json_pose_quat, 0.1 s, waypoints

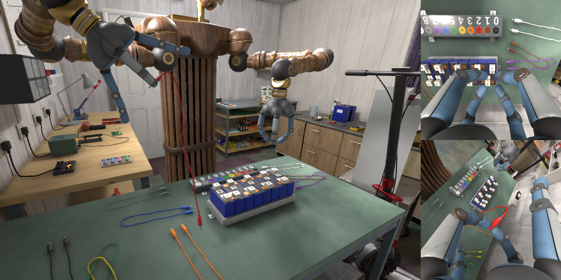R 533 -462 487, 15 70 -70, 97 -23 -2, 6, tips 0 -13 162, 124 0 174, 0 13 162, -124 0 174. L 556 37 247, 0 0 -100, -61 80 0, 30, tips 0 25 179, 25 0 179, 0 -25 179, -25 0 179. Base. Camera 1086 -664 529, -78 54 -33, 57 82 1
{"right": {"position": [0.533, -0.462, 0.487], "rotation": [0.247, -0.727, -0.568, -0.296], "gripper": 0.006, "thumb": [0.000, -0.013, 0.162], "index": [0.124, 0.000, 0.174], "middle": [0.000, 0.013, 0.162], "ring": [-0.124, 0.000, 0.174]}, "left": {"position": [0.556, 0.037, 0.247], "rotation": [0.001, 0.319, -0.948, -0.001], "gripper": 0.030, "thumb": [0.000, 0.025, 0.179], "index": [0.025, 0.000, 0.179], "middle": [0.000, -0.025, 0.179], "ring": [-0.025, 0.000, 0.179]}, "base": [0.000, 0.000, 0.000]}

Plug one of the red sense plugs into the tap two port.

{"right": {"position": [0.547, -0.496, 0.487], "rotation": [0.246, -0.725, -0.571, -0.297], "gripper": 0.000, "thumb": [0.000, -0.004, 0.155], "index": [0.129, 0.000, 0.171], "middle": [0.000, -0.002, 0.150], "ring": [-0.129, 0.000, 0.171]}, "left": {"position": [0.556, 0.036, 0.246], "rotation": [0.003, 0.319, -0.948, -0.002], "gripper": 0.029, "thumb": [0.000, 0.024, 0.179], "middle": [0.000, -0.025, 0.178]}}
